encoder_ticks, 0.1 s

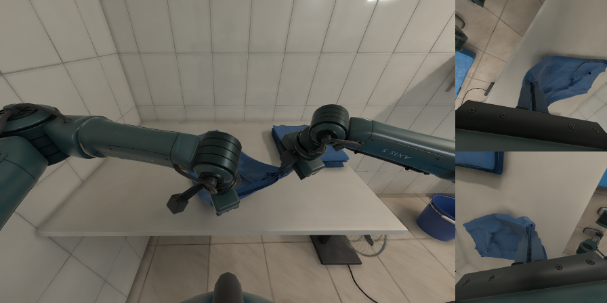R joints 85 51 -80 117 -107 82 132, 479 -168 969, 38 12 -92, -83 -39 -40, 4. L joints 96 19 -91 122 -107 95 35, 385 24 965, 39 5 -92, 84 38 38, 5. Torso joints 359. Base. Head 0 36. Camera 117 0 1303, 81 0 -59, 0 -100 0
3019,2626,1142,3380,829,2976,3545,4,3143,2265,1010,3432,834,3132,2445,5,359,0,0,2048,2049,2458

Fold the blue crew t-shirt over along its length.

3033,2635,1147,3416,834,2997,3587,4,3155,2271,1024,3457,848,3141,2446,5,360,0,0,2048,2050,2458
